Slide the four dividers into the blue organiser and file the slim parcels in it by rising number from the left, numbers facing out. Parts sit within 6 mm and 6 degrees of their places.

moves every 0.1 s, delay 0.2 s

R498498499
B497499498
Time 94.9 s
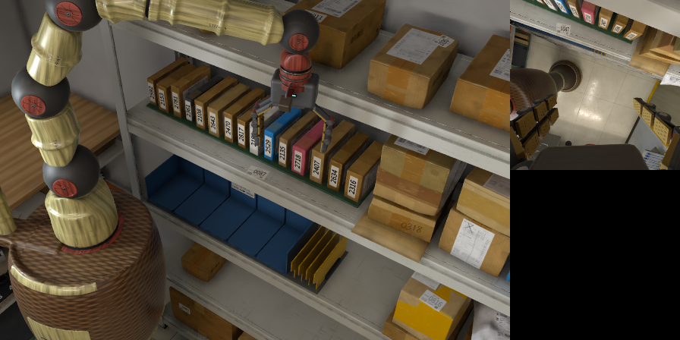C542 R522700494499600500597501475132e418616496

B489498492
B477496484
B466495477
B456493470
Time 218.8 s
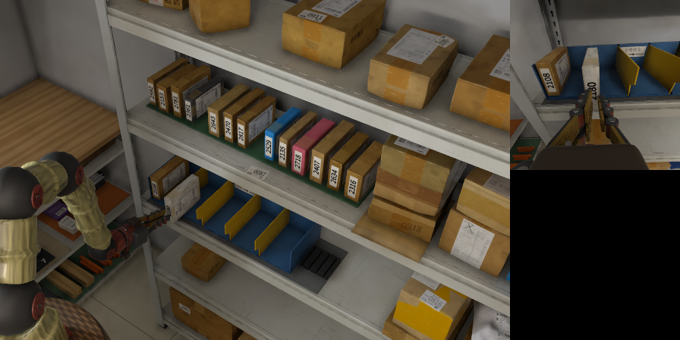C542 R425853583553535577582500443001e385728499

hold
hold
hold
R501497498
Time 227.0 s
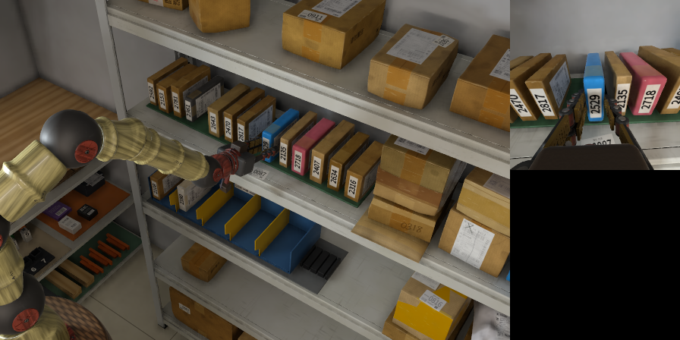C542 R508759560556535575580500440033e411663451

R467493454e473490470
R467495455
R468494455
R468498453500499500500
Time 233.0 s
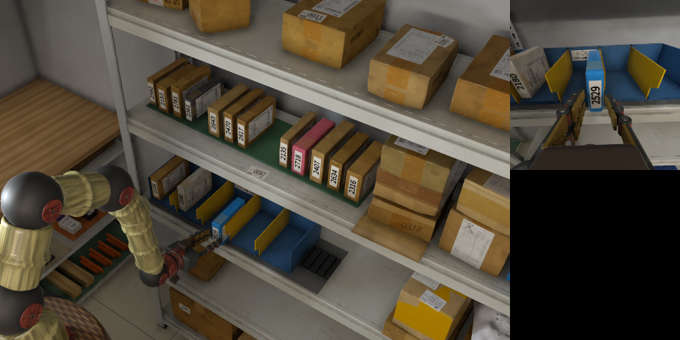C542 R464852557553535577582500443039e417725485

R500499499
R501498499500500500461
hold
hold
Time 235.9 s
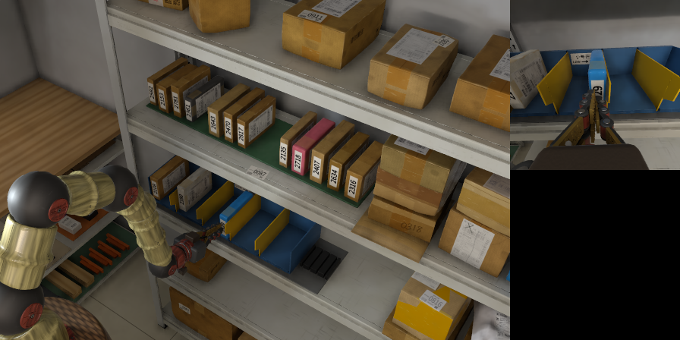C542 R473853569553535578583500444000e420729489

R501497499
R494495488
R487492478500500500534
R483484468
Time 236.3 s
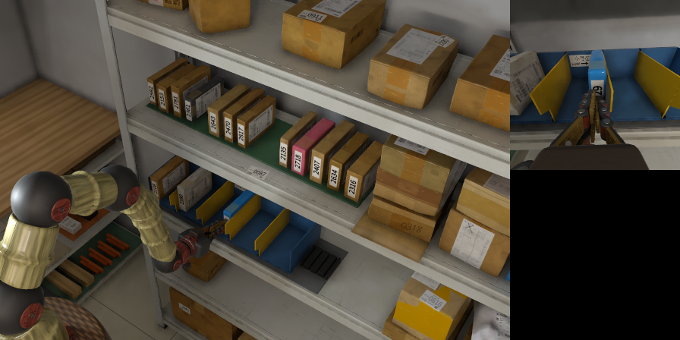C542 R474852571553535577583500444000e420728488

R486475464
R499462470
R513453480500501500500
R522447487
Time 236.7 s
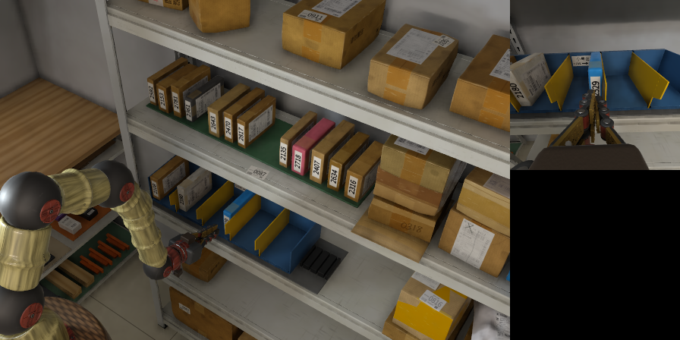C542 R468845558553535577583500444003e418717482

R522447487
R522446487501501500500
R522446486
R522446486
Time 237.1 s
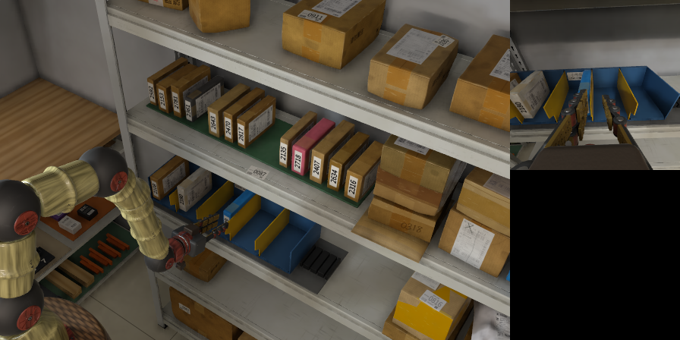C542 R476824552553535577582500443034e419698472

R522445486
R521446486500501499500
R522446487
R522446487
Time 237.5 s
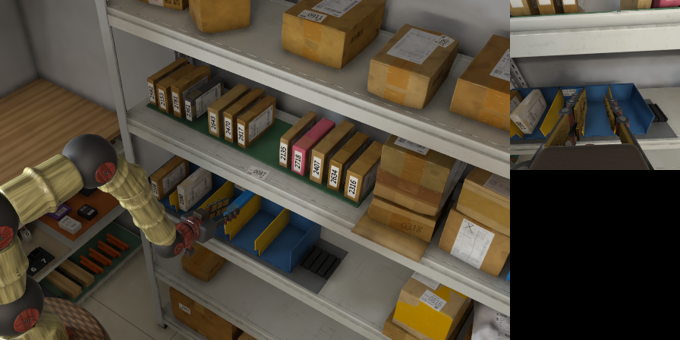C542 R486799546554535576582500442034e417681460

R522446486501501500500
R521446486
R521446487
R522446488
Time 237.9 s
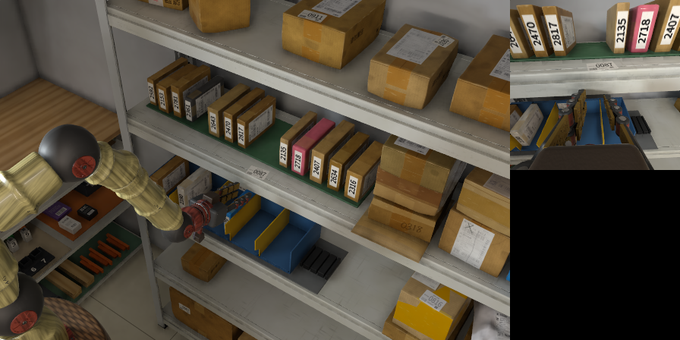C542 R493781541555534576581500442034e412667448

R524449493500501500500
R529461507
R532475522
R528490527
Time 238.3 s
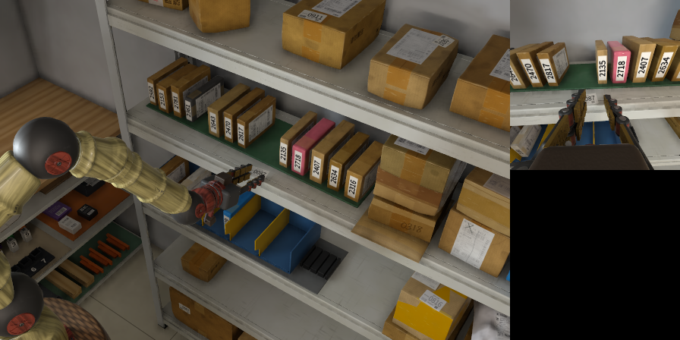C542 R503759537555534576581500441034e409658442

R519497523
R507499512
hold
R497496497
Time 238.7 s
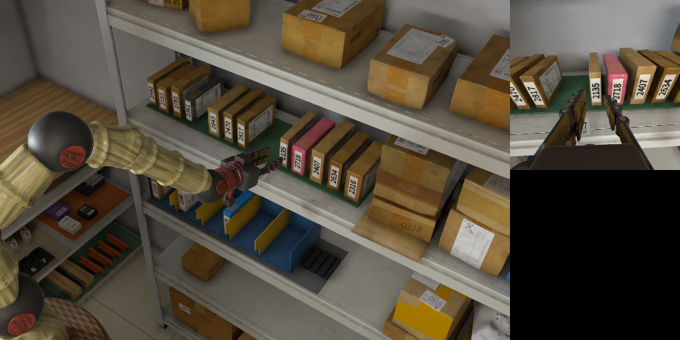C542 R514756548555535576581500441034e415661448

hold
R501499501
R506502506500499500500
R510503510500498499500
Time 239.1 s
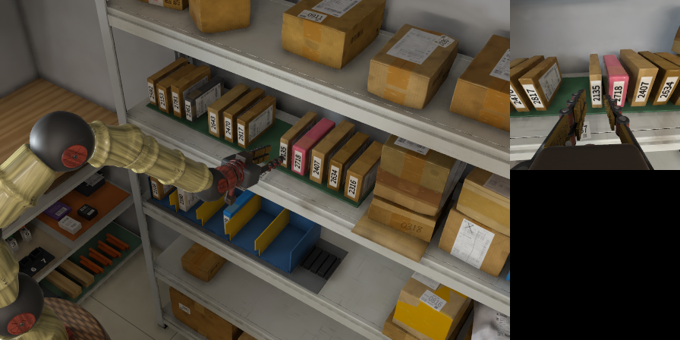C542 R514756548556534576580500441034e415661448

R510504511
R508502511
R506501509
R506501509
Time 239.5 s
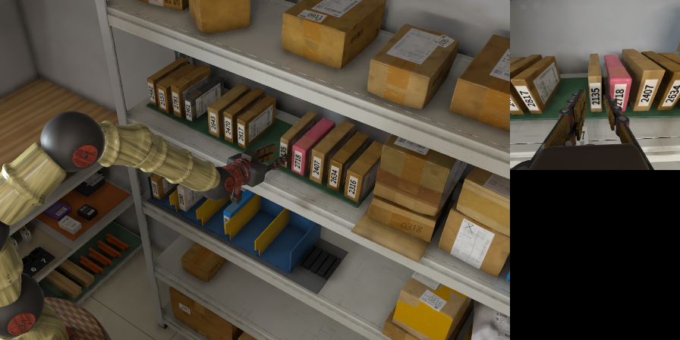C542 R518758552554534577582500442034e419664451

R506502509
R506503509
R504501505
R501499501
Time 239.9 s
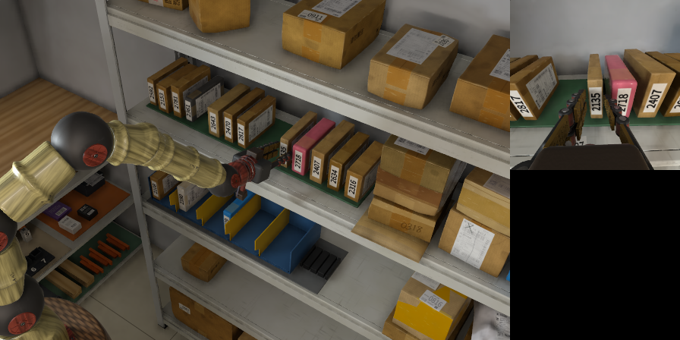C542 R521759557555534577582500442034e422666454

hold
R498497498500499500466
hold
hold
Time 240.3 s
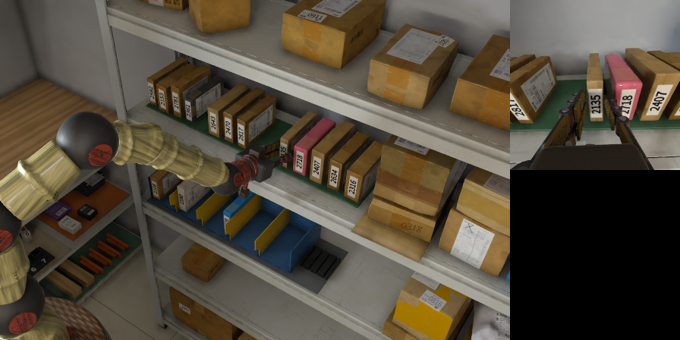C542 R522759558554534577582500442034e422666454

hold
hold
hold
hold
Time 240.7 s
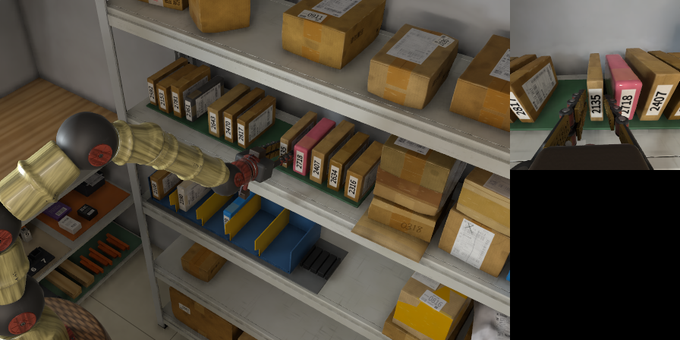C542 R522759558554534577582500443028e423666455

hold
hold
hold
R496497494
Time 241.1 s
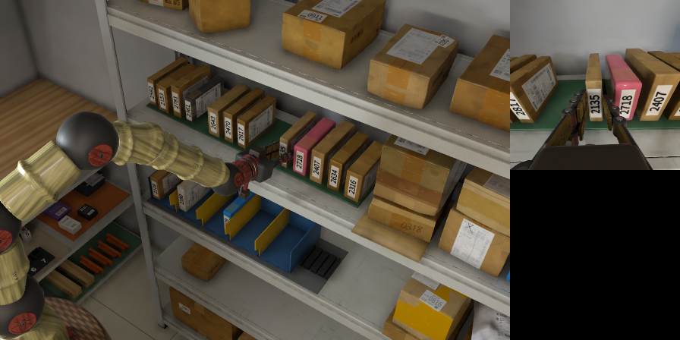C542 R522759558554534577582500443027e422666455

R489494485
R481491473
R474490462
R469492456501500500500
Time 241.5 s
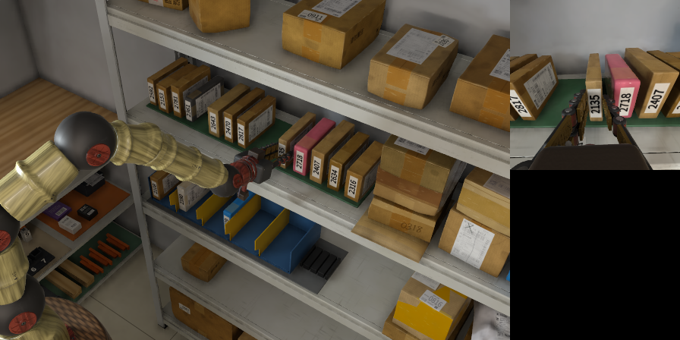C542 R519759554554534577582500443027e419663450

R467494454
R468494454
R468495454
R469496454
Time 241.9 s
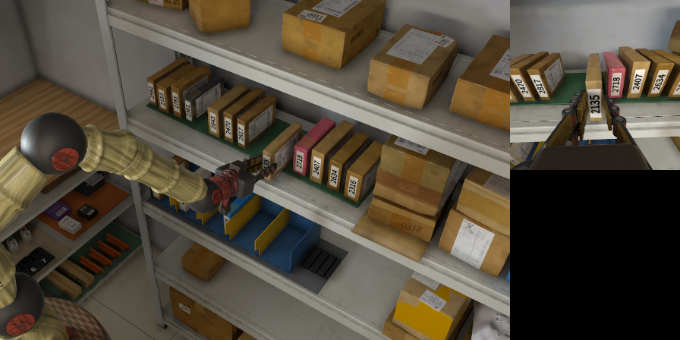C542 R506756535554534577582500443027e407656439

R469496454
R466500457499499500500
R462507464
R460516481
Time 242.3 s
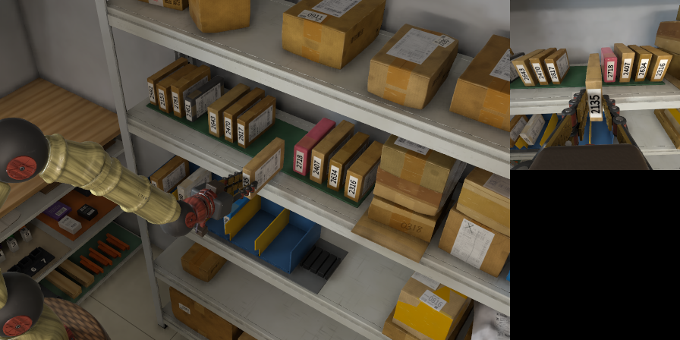C542 R491755514554535577582500443027e395651428

R461526502
R462533518
R463536523
R463535523
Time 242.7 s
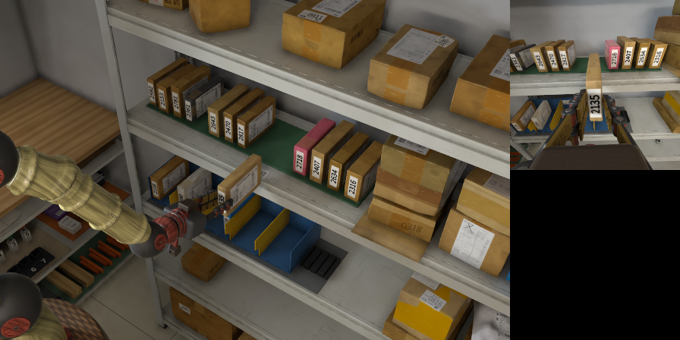C542 R474766513554535577582499443027e391654428

R462534522
R462533522
R462533522
R463534522
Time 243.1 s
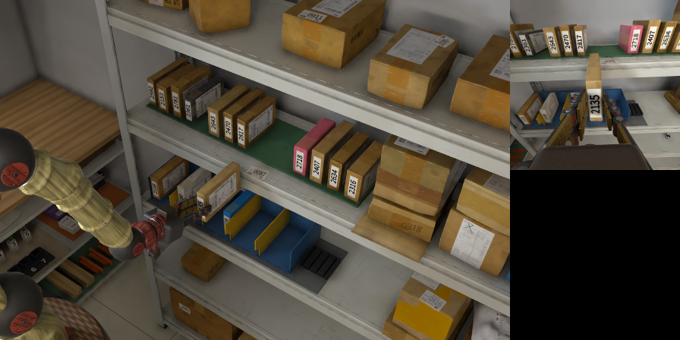C542 R461779522554535577582499443027e393662437

R463534523
R463534523
R463534522
R463534522
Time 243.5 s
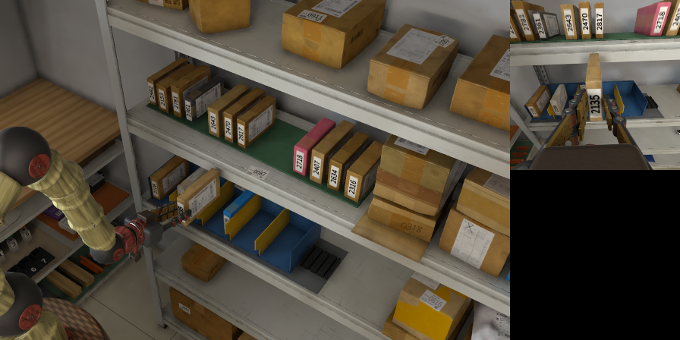C542 R446794532554535577582499443027e393672452

R464534522
R464534522
R464534522
R463533522
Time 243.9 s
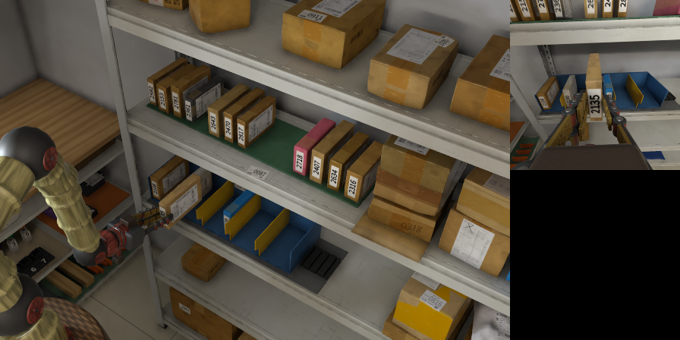C542 R428812544554535577582499443027e387686468

R463533522
R464533523
R464534522
R464533522
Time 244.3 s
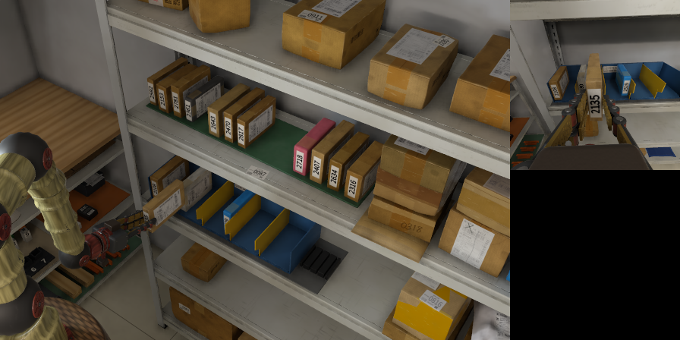C542 R415825553554535577582499443027e376700480

R464533522
R466532524
R471530526500499501500
R483522526
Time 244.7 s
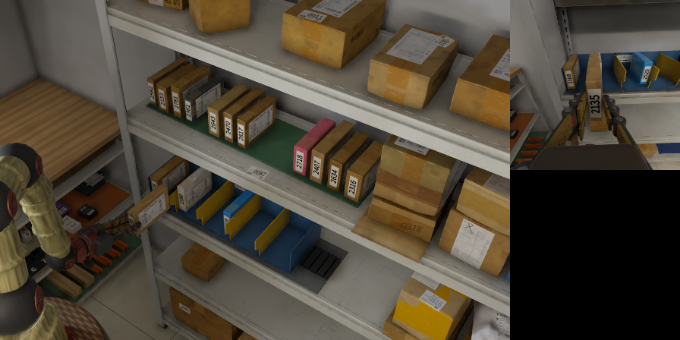C542 R398842565554534577582499443027e365716489

R499510524
R508501517
R508496507
hold
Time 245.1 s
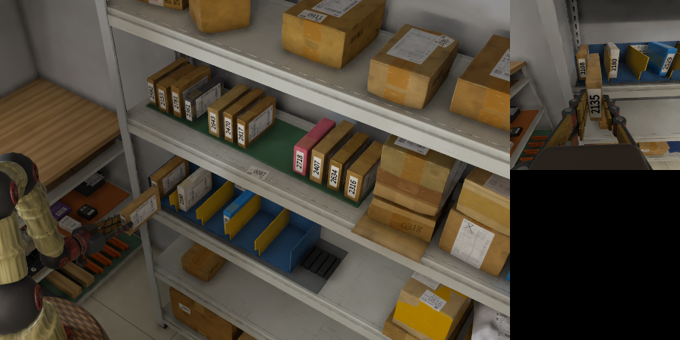C542 R395849575553535577582500443027e363723494

hold
R499498499
hold
hold
